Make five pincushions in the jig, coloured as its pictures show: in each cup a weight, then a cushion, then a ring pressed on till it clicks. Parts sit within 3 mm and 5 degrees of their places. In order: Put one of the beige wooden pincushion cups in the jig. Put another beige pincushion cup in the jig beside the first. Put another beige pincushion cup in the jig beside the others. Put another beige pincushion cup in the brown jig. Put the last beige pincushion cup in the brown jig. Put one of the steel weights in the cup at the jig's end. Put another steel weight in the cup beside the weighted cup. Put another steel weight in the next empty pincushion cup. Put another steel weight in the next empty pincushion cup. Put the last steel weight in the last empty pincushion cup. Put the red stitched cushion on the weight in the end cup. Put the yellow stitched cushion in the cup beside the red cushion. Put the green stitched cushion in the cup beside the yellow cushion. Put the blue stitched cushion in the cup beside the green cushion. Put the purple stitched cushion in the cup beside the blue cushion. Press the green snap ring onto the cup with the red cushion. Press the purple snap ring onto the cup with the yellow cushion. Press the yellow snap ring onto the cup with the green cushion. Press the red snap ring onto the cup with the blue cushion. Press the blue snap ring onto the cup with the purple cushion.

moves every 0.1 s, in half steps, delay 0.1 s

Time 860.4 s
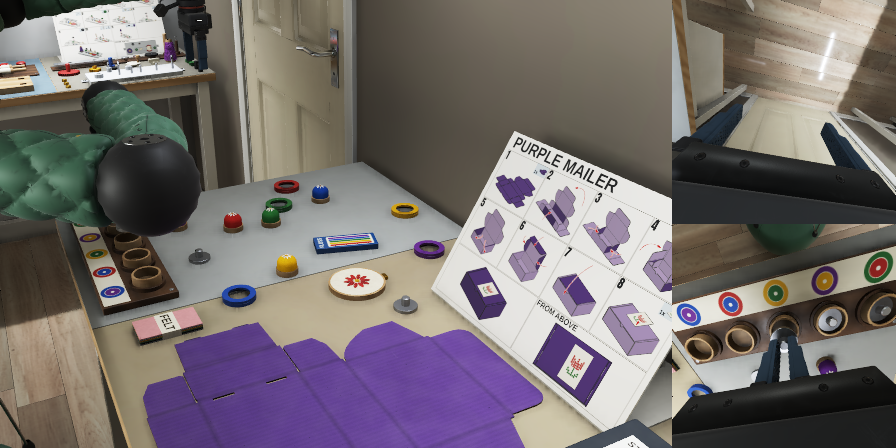C526 R400649560500600500455500589013e446583443 L409612716500600500455500590110e284574728

R499502498
hold
R499498498
hold
hold
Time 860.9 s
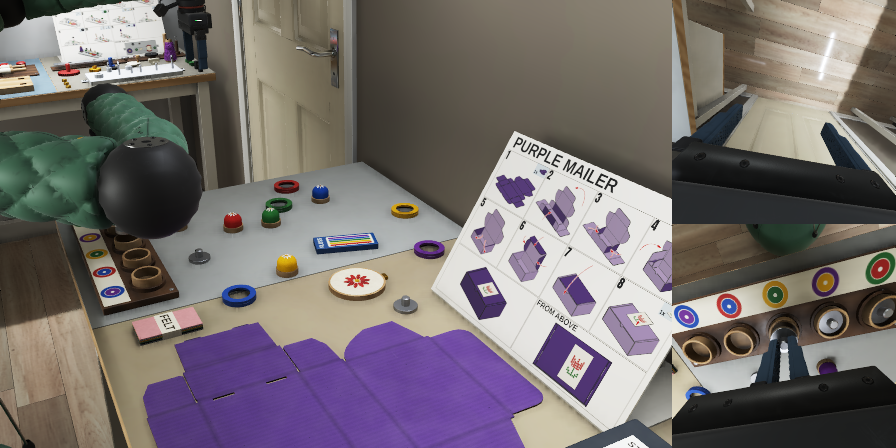C526 R400650560500600500455500589013e446584443 L409612716500600500455500590110e284574728

R498506496
R496514497
R496518497
R499520498
R499522498
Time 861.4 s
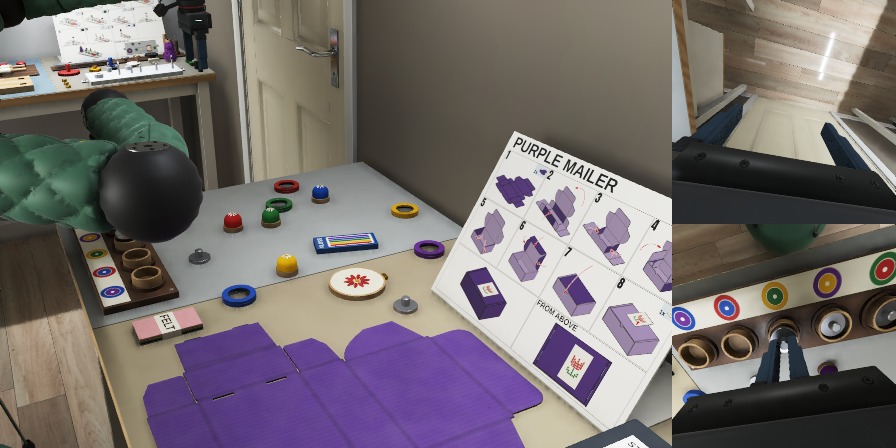C526 R400653560500600500455500589013e446586443 L409612716500600500455500590110e284574728

R499520498
R498514496
R499508498
R499502498
